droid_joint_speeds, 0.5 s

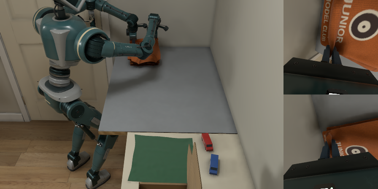R joints 66 14 -50 63 57 -81 -101, 645 -70 922, 30 31 -90, -62 -65 -43, 8. L joints 99 1 -112 74 83 -83 29, 542 18 915, 29 29 -91, -64 -65 -41, 8. Torso joints 375. Base. Camera -649 -1276 1799, 55 57 -61, 71 -71 -2

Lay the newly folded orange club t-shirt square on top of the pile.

[0.04, -0.14, -0.02, -0.27, -0.02, 0.11, -0.09, 0.93, -0.06, 0.03, -0.03, -0.09, -0.05, 0.06, -0.07, 0.94, 0.001, 0.000, 0.000, 0.000]
